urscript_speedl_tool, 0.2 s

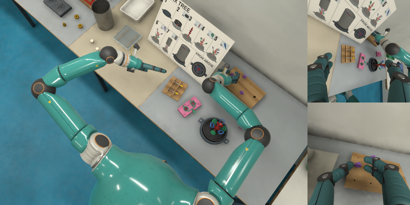R 388 1157 549, 63 58 53, 75 -28 -60, 24, tips 0 -21 145, 12 20 146, -12 20 147. L -10 1037 516, 78 62 3, 56 -69 -46, 126, tips 0 73 146, 12 -71 147, -12 -72 147. Base. Camera 1236, -1 95 32, 100 1 0

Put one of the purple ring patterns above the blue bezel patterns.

speedl(in_tool([-0.027, -0.002, 0.058, 0.01, 0.03, 0.03]), a=5) # right
rq_move(208) # right
set_thumb([0.000, 0.000, 0.000]) # right
set_index([0.000, 0.000, 0.000]) # right
set_middle([0.000, 0.000, 0.000]) # right
speedl(in_tool([0.000, 0.000, 0.000, 0.00, 0.00, 0.00]), a=5) # left
rq_move(0) # left
set_thumb([0.000, 0.000, 0.000]) # left
set_index([0.000, 0.000, 0.000]) # left
set_middle([0.000, 0.000, 0.000]) # left
set_base([0.000, 0.000, 0.00])
